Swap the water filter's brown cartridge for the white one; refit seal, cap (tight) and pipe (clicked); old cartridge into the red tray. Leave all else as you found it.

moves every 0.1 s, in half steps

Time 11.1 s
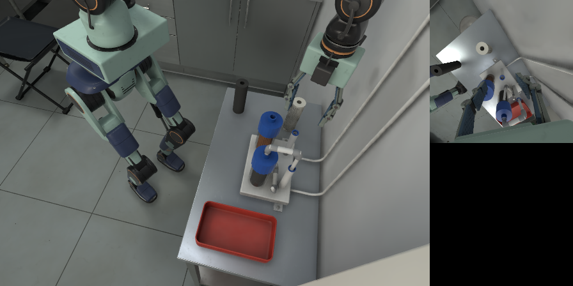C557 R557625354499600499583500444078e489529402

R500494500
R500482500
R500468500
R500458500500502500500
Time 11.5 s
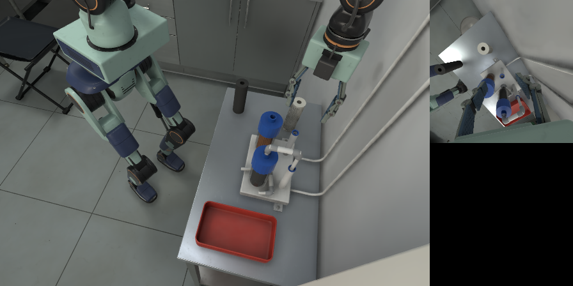C557 R557620354499600499582500443078e488528402

R496458501502516499500
R491462501502538499500
R477476501500560500500
R459494503500574500500
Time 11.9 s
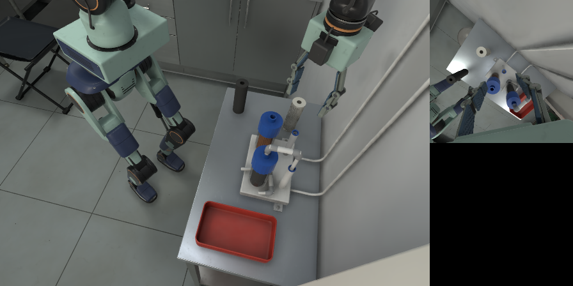C557 R553613354500600500559500419078e485525405

R443512504500586500500
R433528504500592500500
R440542504502594499500
R458552502502590499500
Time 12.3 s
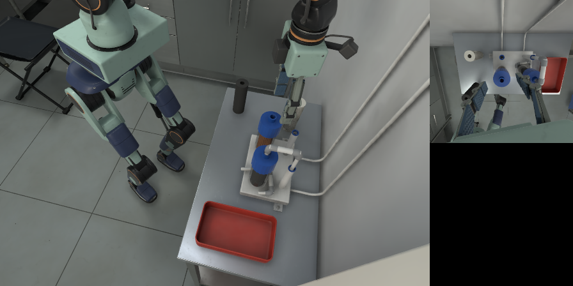C557 R540620355501600500493500400078e480519411

R475554502501576502500
R488548501501552502500
R497546499500528500500
R499558498
